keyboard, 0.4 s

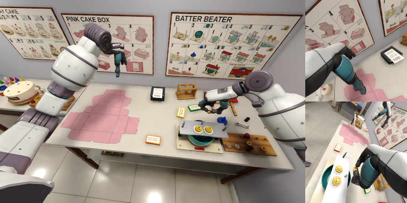R 301 501 398, 0 100 0, -92 0 39, 5, tips 25 38 134, 27 72 135, 9 55 81. L -199 401 665, 0 100 0, -12 0 -99, 119, tips 21 13 152, 30 -130 154, 6 -130 154. Base. Camera 749, 0 73 68, 100 0 0

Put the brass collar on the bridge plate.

R> a2 f54 q1 x5
